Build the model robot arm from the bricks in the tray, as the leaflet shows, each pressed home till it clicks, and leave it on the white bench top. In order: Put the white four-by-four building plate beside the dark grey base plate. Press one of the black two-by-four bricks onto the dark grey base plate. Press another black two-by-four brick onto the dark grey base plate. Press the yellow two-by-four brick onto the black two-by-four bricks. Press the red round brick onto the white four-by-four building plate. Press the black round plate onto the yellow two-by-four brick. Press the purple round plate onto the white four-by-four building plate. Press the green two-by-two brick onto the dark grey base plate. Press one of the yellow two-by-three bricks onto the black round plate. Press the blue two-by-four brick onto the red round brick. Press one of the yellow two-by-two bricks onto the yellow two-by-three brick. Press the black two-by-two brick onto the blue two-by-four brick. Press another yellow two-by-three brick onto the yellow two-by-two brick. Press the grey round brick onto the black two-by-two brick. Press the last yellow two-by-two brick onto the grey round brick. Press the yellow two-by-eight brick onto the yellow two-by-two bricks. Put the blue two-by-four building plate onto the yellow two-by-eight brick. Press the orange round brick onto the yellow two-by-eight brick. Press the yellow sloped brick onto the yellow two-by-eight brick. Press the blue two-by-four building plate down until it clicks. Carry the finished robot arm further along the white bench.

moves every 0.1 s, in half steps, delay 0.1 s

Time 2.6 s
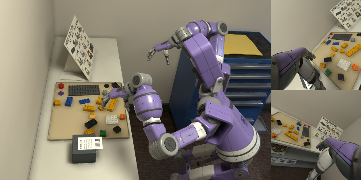C538 R558723605500600500404500526096t515488623i521606624m504606625r487607622e645681641 L501728503500600500596500473096t515512623i521394624m504394625r487393622e550718437

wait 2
L500502500
R500502500e498492501 Le503496498
Re499488503 Le504490495
Re499486503 Le505488494
Re499484503 Le505488494
Re499480503 L500502500e507486493
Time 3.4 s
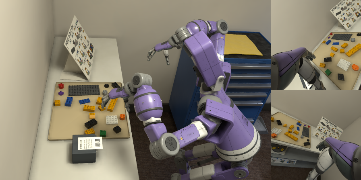C538 R558723605500600500404500526096t515488623i521606624m504606625r487607622e645678641 L501728503500600500596500473096t515512623i521394624m504394625r487393622e551717436

Re498476504 Le507482493
R500502500e498474504 Le509480492
Re497470502 Le510478490
Re497468502 Le509478492
R500502500e495466503 L500502500e512474492
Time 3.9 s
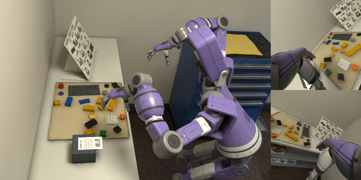C538 R558723605500600500404500527096t515488623i521606624m504606625r487607622e644671642 L501728503500600500596500473096t515512623i521394624m504394625r487393622e553712434

Re492464503 Le512472492
Re492460503 Le512470492
Re491460501 Le512470492
Re490460500 L498502501e513468494
Re488460501 Le511470495
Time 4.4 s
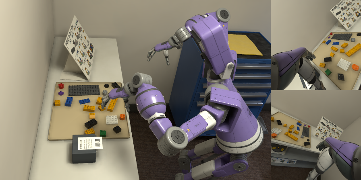C538 R558723605500600500404500527096t515488623i521606624m504606625r487607622e642661642 L501728503500600500596500473096t515512623i521394624m504394625r487393622e557704432

Re487458499 Le511468495
Re484458498 Le512466497
Re484458498 Le512466497
Re483460497 Le513466498
Re482462498 L502500499e512466499
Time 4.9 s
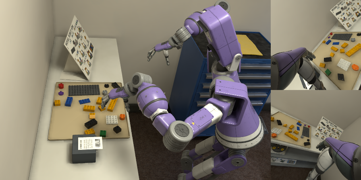C538 R558723605500600500404500527096t515488623i521606624m504606625r487607622e639649642 L500729503500600500596500473096t515512623i521394624m504394625r487393622e560695431

Re483466497 Le513468501
R500498500e486472497 L500500500e511472502
Re491478497 Le508476502
Re493482497 L500498500e507480503
Re494486499 Le507486503
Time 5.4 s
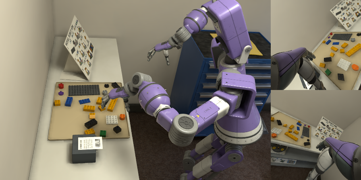C538 R558723605500600500404500527096t515488623i521606624m504606625r487607622e634640641 L500728503500600500596500473096t515512623i521394624m504394625r487393622e563686431

R500494500 L500494500
Re499492498 Le503490501
hold
hold
hold
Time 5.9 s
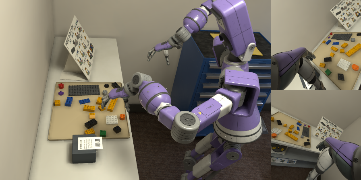C538 R558723605500600500404500527096t515488623i521606624m504606625r487607622e633638641 L500728503500600500596500473096t515512623i521394624m504394625r487393622e564683432

hold
hold
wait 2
Li501500500r500511501
Li502500500m501500500r500542494
L500498500m502500500r502564467
